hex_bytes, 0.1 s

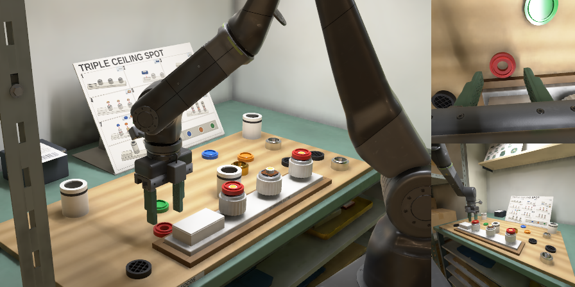R -92 511 952, 0 100 0, 67 0 75, 59. Base. Camera 574, 1 36 93, 100 -1 0

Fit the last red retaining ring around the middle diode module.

8017F4844800800800765800800800
